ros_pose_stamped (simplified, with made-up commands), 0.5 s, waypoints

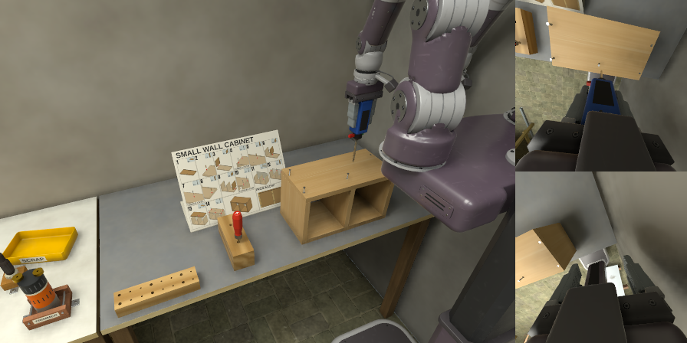R 380 -274 1178, -1 0 -100, -20 -98 0, 80. L 357 86 1226, -3 -1 -100, 0 -100 1, 46. Base. Camera -354 691 1659, 77 -29 -57, -37 -93 -2
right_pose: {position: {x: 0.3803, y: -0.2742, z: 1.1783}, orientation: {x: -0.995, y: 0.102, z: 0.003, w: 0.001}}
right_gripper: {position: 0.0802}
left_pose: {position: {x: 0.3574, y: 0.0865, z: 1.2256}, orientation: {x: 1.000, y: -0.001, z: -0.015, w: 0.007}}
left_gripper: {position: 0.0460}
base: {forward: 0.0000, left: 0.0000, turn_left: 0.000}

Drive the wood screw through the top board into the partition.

right_pose: {position: {x: 0.3805, y: -0.2747, z: 1.1777}, orientation: {x: -0.995, y: 0.100, z: 0.005, w: 0.003}}
left_pose: {position: {x: 0.3579, y: 0.0945, z: 1.2258}, orientation: {x: 1.000, y: -0.001, z: -0.011, w: 0.002}}
left_gripper: {position: 0.0365}
base: {forward: 0.0000, left: 0.0002, turn_left: 0.000}
